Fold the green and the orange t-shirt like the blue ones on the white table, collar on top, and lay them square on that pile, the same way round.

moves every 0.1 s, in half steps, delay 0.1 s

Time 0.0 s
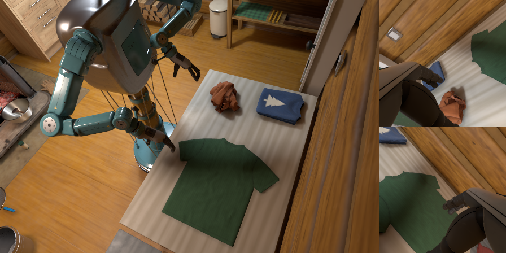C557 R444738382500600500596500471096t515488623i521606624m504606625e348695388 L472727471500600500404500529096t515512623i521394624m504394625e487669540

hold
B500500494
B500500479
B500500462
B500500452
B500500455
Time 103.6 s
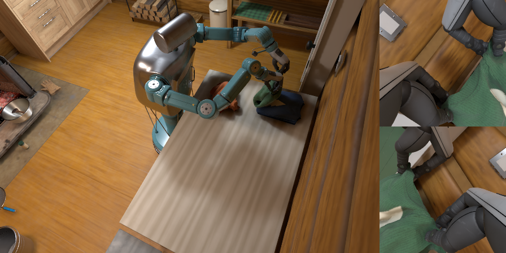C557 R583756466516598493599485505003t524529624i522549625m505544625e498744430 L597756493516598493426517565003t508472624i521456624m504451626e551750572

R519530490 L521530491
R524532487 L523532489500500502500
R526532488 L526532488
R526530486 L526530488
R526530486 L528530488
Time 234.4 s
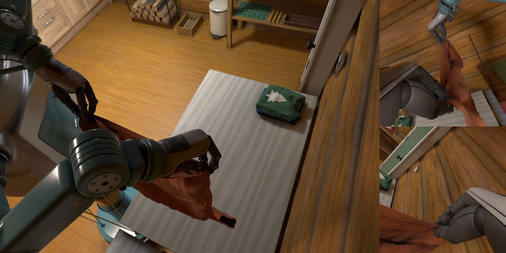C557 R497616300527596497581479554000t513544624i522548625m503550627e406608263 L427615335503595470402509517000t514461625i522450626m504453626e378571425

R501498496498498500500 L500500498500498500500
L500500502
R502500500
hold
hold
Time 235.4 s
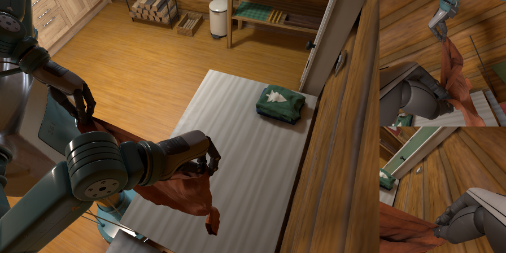C557 R496615299527596497580480556000t513544624i522548625m503550627e407607264 L426615334504595469402509516000t514461625i522450626m504453626e378572423

hold
hold
hold
hold
hold
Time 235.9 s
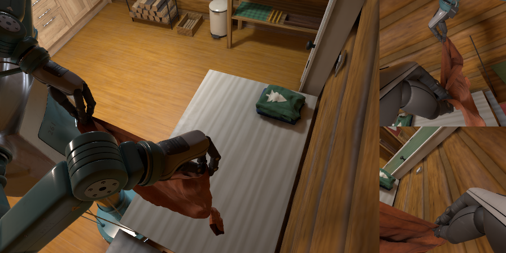C557 R496615299527596497580480556000t513544624i522548625m503550627e407607264 L426615334504595469402509516000t514461625i522450626m504453626e378572423

hold
hold
hold
hold
hold
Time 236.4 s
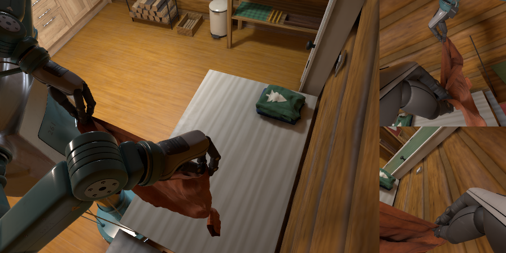C557 R496615299527596497580480556000t513544624i522548625m503550627e407607263 L426615334504595469402509516000t514461625i522450626m504453626e378572423

hold
hold
hold
hold
hold
hold
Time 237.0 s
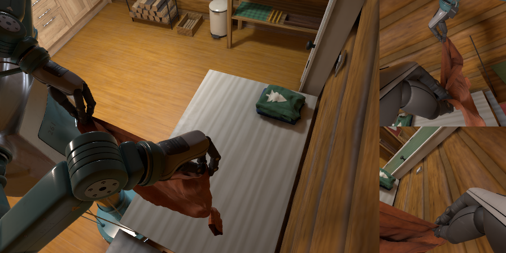C557 R496615299527596497580480556000t513545624i522547625m503550627e407607263 L426615334504595469402509516000t514461625i522450626m504453626e378572423

hold
hold
hold
R502504500 L500504502e511510505
R502512500e510526502 L500512502e525528508
R502524500e516546504 L500524500e533546510
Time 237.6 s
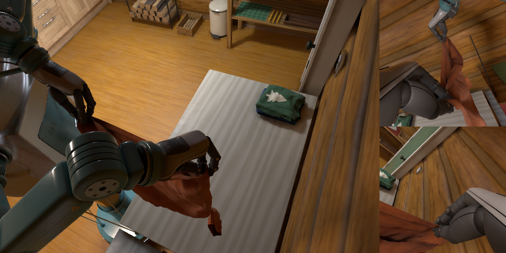C557 R496615299527596497580480556000t513545624i522547625m503550627e407608263 L426615334504595470402509516000t514461625i522450626m504453626e379573424

R504538499e516558504 L502536500e533558508
R504546499e514562503 L501544502e533564508
R502554500e512568501 L500552502e533568508
R500552500e512566501 L500552502e530566505
R502546499e510558502 L500546502e522560503
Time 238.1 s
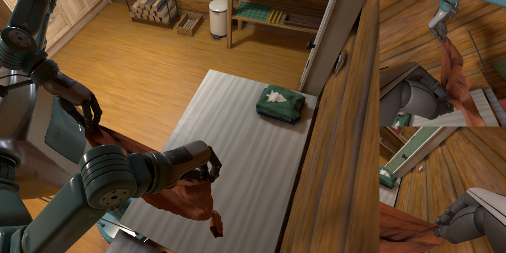C557 R496626299527596497580480557000t513545624i522548625m503551627e410623264 L427625334504595469402509516000t514461625i522450626m504453626e388588426

R502542500e509552504 L500542502e518556502
R502542500e509552504 L500542502e518556502
R502544500e509554504 L498544501e518556502
R502542500e509552504 L500542500e516556502
R502542500e509552504 L500542500e516556500
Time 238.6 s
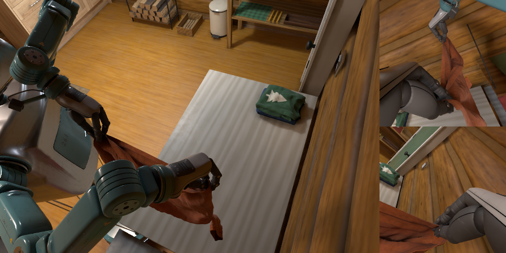C557 R497637299527596497580480557000t513545624i522548625m503550627e412638264 L427637334504595469402509516000t514461625i522450626m504453626e393603426

R502544499e510552502 L500544502e516556500
R502542500e509550504 L498542501e514554501
R502544500e510554502 L500544502e516556500
R500540500e509550504 L498540500e516554500
R502540499e509548504 L498540500e515552497
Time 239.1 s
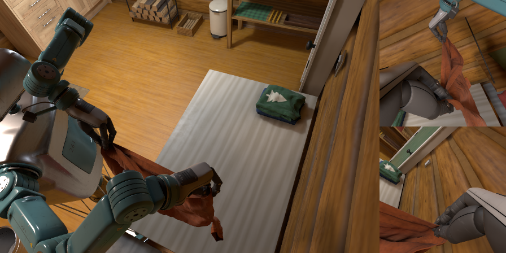C557 R497649299527596497580480557000t513545624i522548625m503550627e414651264 L427648334504595469402509516000t514461625i522450626m504453626e397618426

R502540499e509550504 L498540500e515554497
R500544500e512554503 L500544502e519558498
R500542500e512552503 L500544502e519558498
R500540498m503484491e513552505 L498542501e519558496
R500534498e515550508 L496536501e518558494
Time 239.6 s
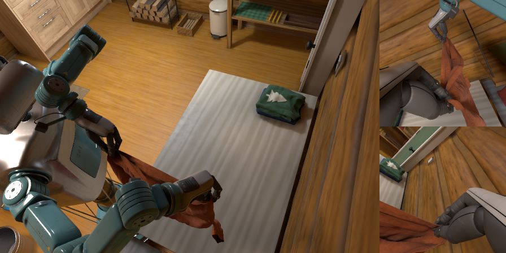C557 R497660299527596497580480557000t513545624i522548625m503550627e417665265 L427659334504595469402509516000t514461625i522450626m504453626e402633425

R500526500e516542510 L498526500e514554491
R500514500e514528512 L498514500e513540491
R500502500e508512508 Le510520494
hold
L496502501
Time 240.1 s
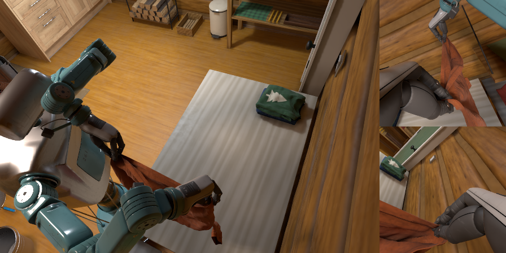C557 R497665299527596497580480557000t513545624i522548625m503550627e420675267 L427665334504595469402509515000t514461625i522450626m504453626e405644423

hold
hold
hold
hold
hold
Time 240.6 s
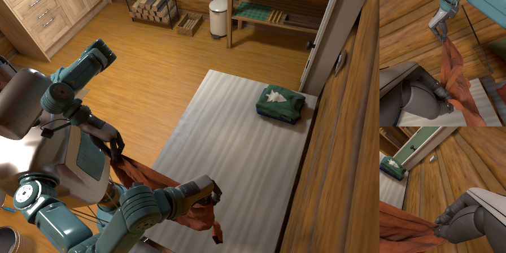C557 R496665299527596497580480557000t513545624i522548625m503550627e420675267 L427665334504595469402509516000t514461625i522450626m504453626e405644423

hold
hold
hold
hold
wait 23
R500510500 L498508501
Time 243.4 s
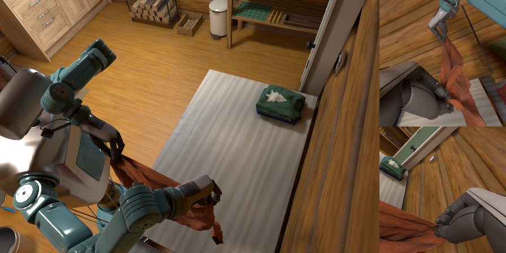C557 R496665299527596497580480556000t513545624i522548625m503551627e420675267 L427665334504595469402509516000t514461625i522450626m504453626e405644423

R500520500 L500520502e498498508
R501532502498502501500 L501532502e497494514
R503540503 L503540505501502502500e496490517
R502548507 L502548507e495490519
R504552509 L504552509e495492519
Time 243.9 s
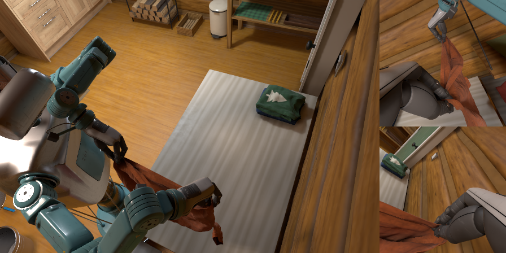C557 R497672299526596495580481556000t513545624i522548625m503551627e419678265 L427672335503595470402508516000t514461625i522450626m504453626e405643425

R506550510 L506552510e496494517
R505548512498502501500 L505548512501500502500e501500515
R507546514 L506546516
R510544517498502501500 L507544520501502502500
R513542522498500501500 L513542524501504502500
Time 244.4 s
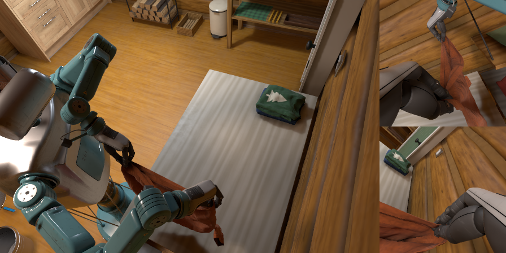C557 R498685303526596494581482556000t513545624i522548625m503551627e418685263 L429685338502595470402507516000t514461625i522450626m504453626e405643429

R516540528497500503500 L516542528503502505500
R517538533 L515540532
R518536535499502504500 L516538537501502502500
R520536536 L518536537501502502500
R522536538497500503500 L519534540503502503500
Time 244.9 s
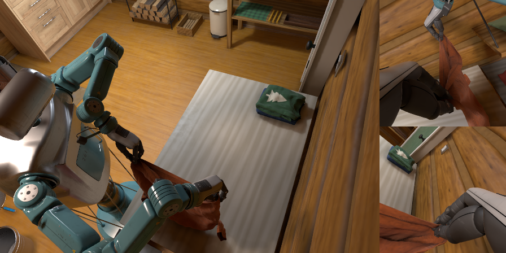C557 R502695311523597492582485555000t513545624i522548625m503551627e420689267 L433695346499596471402505519000t514461625i522450626m504453626e409649437

R522536538 L521536540503502503500
R522534538498500501500 L521534540501502502500
R520534538498502501500 L518536537501502504500
R520534538497502503500 L518534537
R518534535 L518534535501502502500
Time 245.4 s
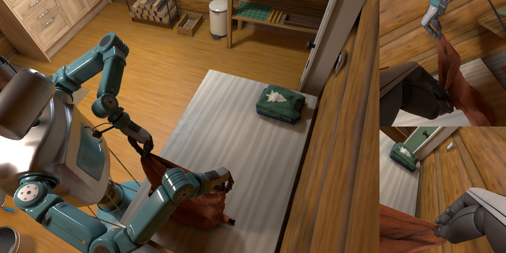C557 R507704321520597490583488555000t513545624i522548625m503551627e425692274 L438704356496596473402502520000t514460625i522450626m504453626e410656447

R519534533 L518536535501502504500
R519536533498500501500 L518536535
R519534533 L518536535500502502500
R518534535 L518534537500502502500
R518534535498500500500 L516534537499502504500
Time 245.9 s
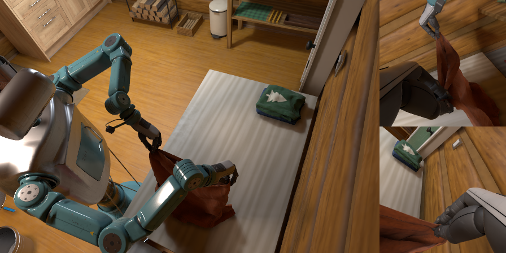C557 R512714330519598488583491555000t513545624i522548625m503551627e429695282 L443713365494596473402500522000t514460625i522450626m504453626e410663455

R518534535498500501500 L516534535501502504500
R519534533 L518534535501502504500
R519534533498502501500 L520534536500502502500
R518534535 L518534537500502502500
R518532535 L518536537499502504500
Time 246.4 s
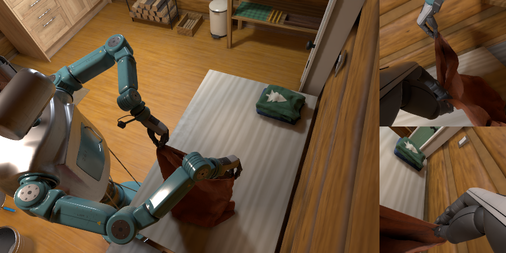C557 R517723339517598486584493554000t513545624i522548625m503551627e431697292 L447722374491596473403497524000t514460625i522450626m504453626e408670464

R518534535498500501500 L520534538501502504500
R518534535 L520534538501502502500
R520532536 L518532537500502502500
R517528533 L516530535500502502500
R516524528498500501500 L517526531500502502500
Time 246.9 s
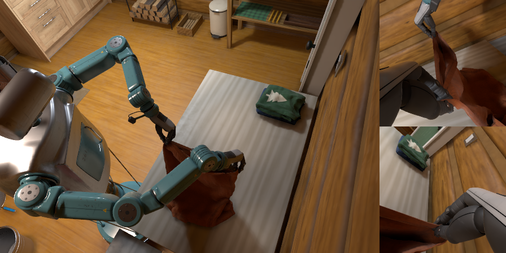C557 R521732348516598485584494554000t513545624i522548625m503551627e433698304 L452731384488595472404495526000t514460625i522450626m504453626e406677470

R513520522 L513522524500502502500
R508514516 L508516518
R504508507 L506508510
R502502500
L500500500
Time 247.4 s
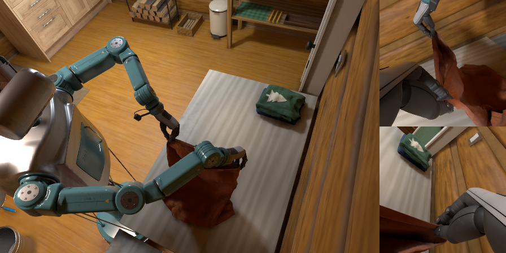C557 R523736353515598484584496554000t513545624i522548625m503551627e434697312 L455735388487595472404494527000t514460625i522450626m504453626e404680474

hold
hold
hold
hold
hold
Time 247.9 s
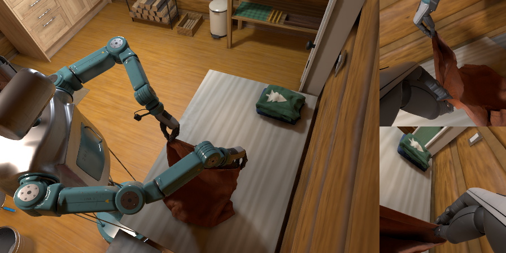C557 R524736353516598484584495555000t513545624i522548625m503551627e434697312 L455735388487595472404494527000t514460625i522450626m504453626e404680474

hold
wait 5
B503505500
B510515500
B519528499
L502502507500500502500 B526538499
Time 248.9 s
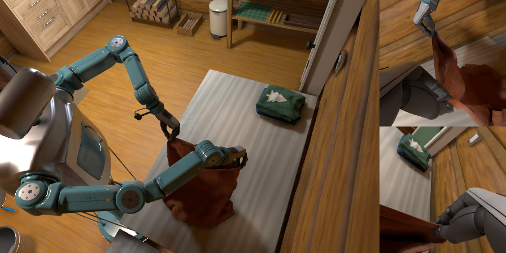C557 R524735355516598485584495554000t513545624i522548625m503551627e435697315 L455735390487595473404494527000t514460625i522450626m504453626e405680476

L502502507e500490498 B531544500
B531545500
B528541499
B523533499
B516522500
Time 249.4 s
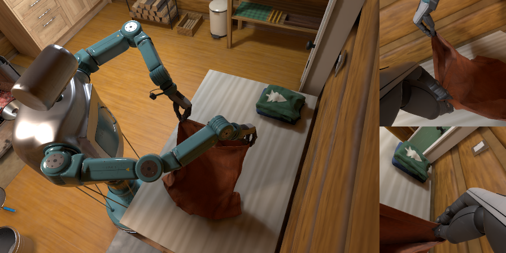C557 R537736380515598484584496554000t513545624i522548625m503551627e447697340 L468735416486595472404494527000t514460625i522450626m504453626e418679501

B507509500
hold
hold
hold
hold
